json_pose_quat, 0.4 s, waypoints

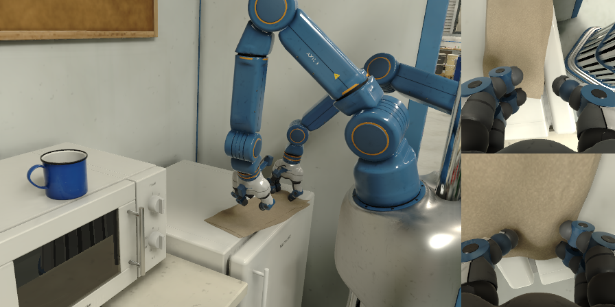R 491 166 875, 13 8 -99, 84 52 15, 44, tips 0 -34 115, 15 32 117, -15 33 117. L 260 356 960, 41 -32 -85, -79 -60 -15, 30, tips 0 27 115, 15 -26 118, -15 -25 117. Camera -715 722 1426, 91 -27 -31, -27 -96 5
{"right": {"position": [0.491, 0.166, 0.875], "rotation": [0.035, 0.484, 0.872, 0.067], "gripper": 0.044, "thumb": [0.000, -0.034, 0.115], "index": [0.015, 0.032, 0.117], "middle": [-0.015, 0.033, 0.117]}, "left": {"position": [0.260, 0.356, 0.960], "rotation": [0.051, 0.853, -0.446, 0.266], "gripper": 0.030, "thumb": [0.000, 0.027, 0.115], "index": [0.015, -0.026, 0.118], "middle": [-0.015, -0.025, 0.117]}}

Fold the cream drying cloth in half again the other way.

{"right": {"position": [0.488, 0.164, 0.870], "thumb": [0.000, -0.034, 0.116], "index": [0.015, 0.033, 0.117], "middle": [-0.015, 0.032, 0.117]}, "left": {"thumb": [0.000, 0.028, 0.115], "index": [0.015, -0.026, 0.117]}}
